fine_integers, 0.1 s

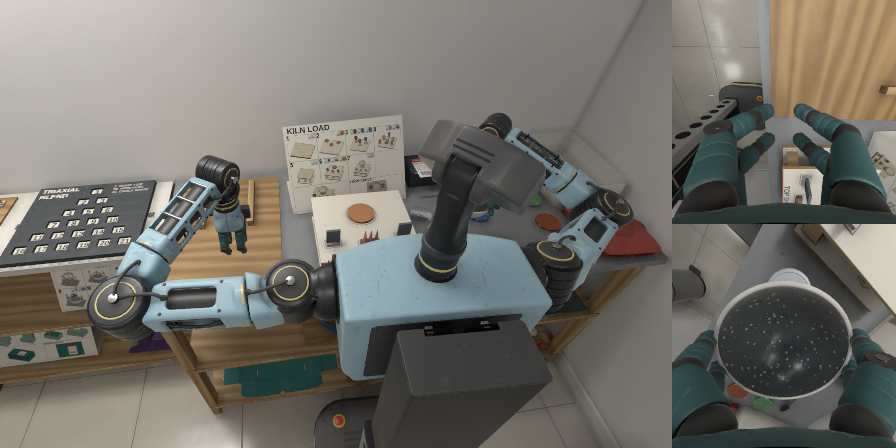R 451 -271 218, 0 -1 -100, 75 67 -1, 112, tips 19 -74 125, 19 73 127, -19 73 127, -19 -74 126. L 333 380 216, 0 0 -100, 100 5 0, 19, tips 19 18 131, 19 -18 131, -19 -18 131, -19 18 131. Base. Camera -298 210 918, 69 -9 -72, -11 -99 2
45067,-27116,21831,-12839,-28663,121,11170,1861,-7357,12542,1857,7285,12675,-1857,7291,12652,-1857,-7423,12608,33312,37968,21626,-21648,-22727,-22,1904,1883,1755,13130,1857,-1768,13075,-1857,-1813,13091,-1857,1834,13083,0,0,0

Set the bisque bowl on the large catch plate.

46205,-22856,22852,-12101,-29023,11,11170,1861,-5417,13186,1957,3139,13473,-1757,4240,13452,-1757,-3920,13509,33283,37986,21591,-21653,-22731,-3,1921,1882,1750,13133,1857,-1824,13076,-1857,-1821,13086,-1857,1841,13078,-12,-6,0
